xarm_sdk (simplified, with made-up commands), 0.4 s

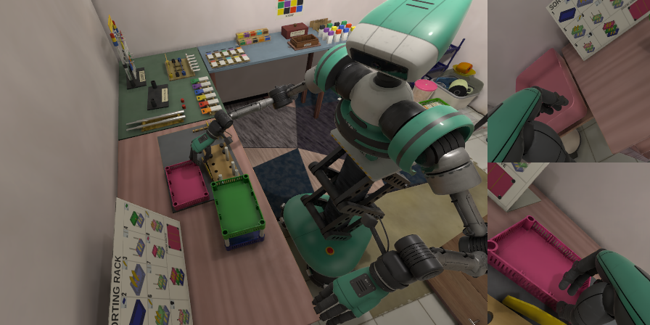R 625 -263 92, 14 0 -99, 99 8 14, 14, tips 15 32 124, 24 61 126, 6 62 126, -10 40 66, -22 39 60. L 426 419 236, 0 -1 -100, -100 1 0, 96, tips 15 12 123, 21 -106 124, 4 -106 125, -13 -107 122, -28 -104 102. Base. Camera 668 486 907, -20 -62 -76, -94 35 -4
right.set_servo_cartesian([625.3, -262.7, 91.9, 171.9, 0.6, 94.5])
right.set_gripper_position(126)
right.move_thumb(14.8, 32.2, 124.4)
right.move_index(23.6, 61.2, 125.7)
right.move_middle(5.9, 61.5, 125.6)
right.move_ring(-9.5, 40.0, 65.9)
right.move_little(-21.6, 38.8, 59.7)
left.set_servo_cartesian([426.1, 418.5, 235.6, 179.8, -0.4, -90.4])
left.set_gripper_position(850)
left.move_thumb(15.0, 12.0, 123.1)
left.move_index(21.1, -105.7, 124.2)
left.move_middle(4.0, -106.2, 125.3)
left.move_ring(-12.5, -106.9, 121.5)
left.move_little(-28.1, -104.4, 102.2)
base.move(0.0, 0.0, 0.0)

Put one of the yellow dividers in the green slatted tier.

right.set_servo_cartesian([608.6, -265.4, 58.8, 172.3, 0.0, 95.0])
right.set_gripper_position(124)
right.move_thumb(14.7, 32.2, 124.4)
right.move_index(24.3, 60.9, 125.8)
right.move_middle(5.9, 61.6, 125.7)
right.move_ring(-9.5, 40.0, 65.7)
right.move_little(-21.5, 38.8, 59.7)
left.set_servo_cartesian([425.9, 418.4, 235.7, 179.8, -0.4, -90.4])
base.move(0.1, 0.2, 0.0)
